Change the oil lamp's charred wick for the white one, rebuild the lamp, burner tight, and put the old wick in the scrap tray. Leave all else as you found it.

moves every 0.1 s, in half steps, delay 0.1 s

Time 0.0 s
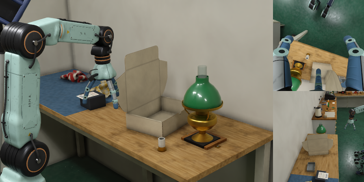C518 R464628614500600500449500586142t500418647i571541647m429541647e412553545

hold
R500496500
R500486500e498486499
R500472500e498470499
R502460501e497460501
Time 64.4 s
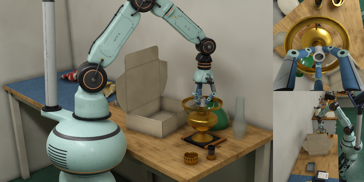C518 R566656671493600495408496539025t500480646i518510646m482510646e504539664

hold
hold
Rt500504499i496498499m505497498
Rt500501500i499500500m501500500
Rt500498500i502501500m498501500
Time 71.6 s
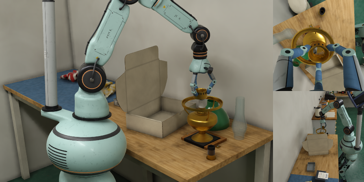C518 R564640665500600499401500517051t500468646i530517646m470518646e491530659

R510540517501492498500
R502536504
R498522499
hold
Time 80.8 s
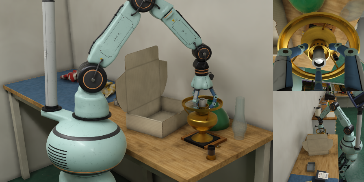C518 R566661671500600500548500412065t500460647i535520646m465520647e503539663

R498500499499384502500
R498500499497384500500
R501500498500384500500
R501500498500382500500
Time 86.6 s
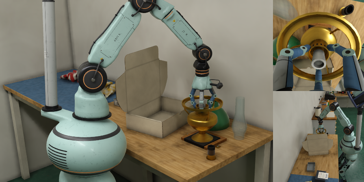C518 R567662671500600500405500470052t500467646i529517646m471517646e504539663

Rt500526489i468481482m532479481
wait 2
Rt500516494i479488491m521487491
Rt500503499i496498499m504498499
Rt500498500i501501500m499501500
Rt500497500i503502500m497502500
R500498500t500496500i503502500m497502500
hold
Ri502501500m498501500
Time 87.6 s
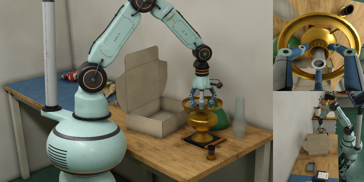C518 R567662671500600500405500470061t500462646i533520646m467520646e504539663

hold
R500500500500492500500t500499500
R500500500500470500500i501500500
R499500502500448500500
R499500502500430500500t500499501
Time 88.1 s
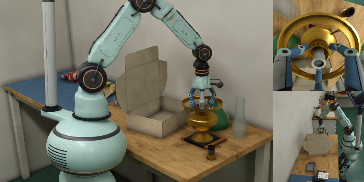C518 R567662671500600500408500460063t500460646i534520646m466520646e504539663

R500500500500420500500
R500500500500416500500
R500500500500416500500
R500500500500416500500
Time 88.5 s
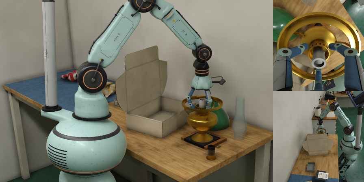C518 R566662671500600500445500416064t500459647i535520646m466520646e504539663

R500500500500420500500
R500500500500432500500
R500500500500450500500t500510500i492495500m508495500
R500500500500476500500t500513500i490494500m510494500
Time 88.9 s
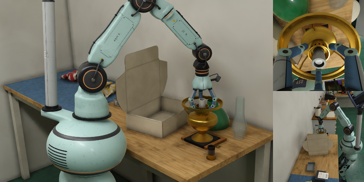C518 R566662671500600500502500400064t500459647i535520646m466520646e504539663

Ri490494500m509494500
Rt500507497i490495497m510494496
Rt500517492i477487489m524487489
Rt500527487i466480480m535481480
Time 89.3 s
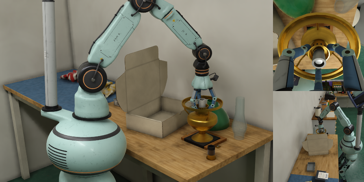C518 R566661671500600500512500401054t500466648i530518647m469517647e504539663

R500500500500518500500i467481481
R500498500500562500500
R500498500500590500500i467482482
R500498500500582500500
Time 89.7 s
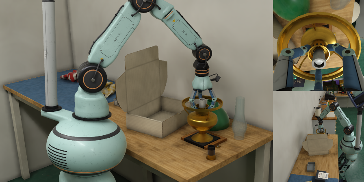C518 R566662671500600500490500400051t500468646i530516646m470517646e504539663

R500498500500568500500
R500498500500556500500
R500498500500548500500
R501498498500542500500t500525489i465484481m531480482
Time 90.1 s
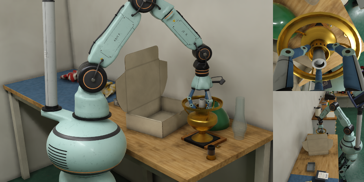C518 R566662671500600500440500420051t500468646i531515646m471518646e504539663

R501498498500534500500i464485482m530479483
R501498498500526500500
R501498498500518500500
Ri464486481m530478482
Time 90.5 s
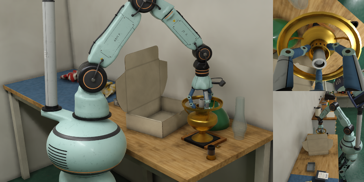C518 R567662671500600499422500437051t500468646i532515646m472519646e504539664

Ri463487481
R498498499
Ri462488481m529476482
R498498499502504501500
R500498500502510501500
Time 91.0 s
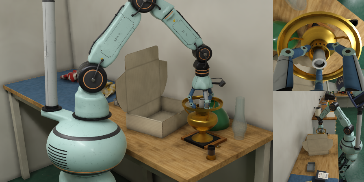C518 R567662671500600499420500439051t500468646i532515646m472519646e504539664

R500498500500512500500
Ri461490481m528475482
hold
hold
Rt500515494i477490491m518483491
